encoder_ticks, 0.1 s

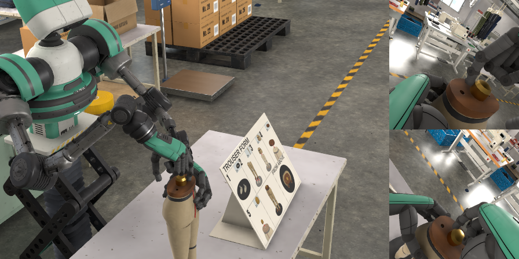R joints 54 32 -18 91 49 -93 -3, 584 -237 383, 0 1 -100, 91 41 1, 39, tips 15 10 124, 17 84 126, 6 43 74, -10 40 66, -22 39 60. L joints 53 0 -56 67 30 -24 85, 599 -226 318, 7 -93 -36, -100 -7 -3, 69, tips 21 -5 125, 22 -88 126, 5 -89 125, -12 -88 121, -27 -84 109. Torso joints 317. Base. Camera 1194 -1230 1103, -43 78 -45, 88 47 -3
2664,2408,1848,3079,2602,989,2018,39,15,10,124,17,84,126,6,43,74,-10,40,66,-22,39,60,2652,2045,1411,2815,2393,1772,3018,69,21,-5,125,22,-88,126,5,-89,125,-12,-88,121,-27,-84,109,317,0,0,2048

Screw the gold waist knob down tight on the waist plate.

2694,2389,1832,3030,2588,1003,2008,42,15,10,124,14,89,126,6,43,74,-10,40,66,-21,39,60,2650,2047,1408,2809,2398,1768,3017,54,16,-35,121,20,-69,125,5,-78,124,-13,-82,121,-27,-84,109,316,0,0,2048
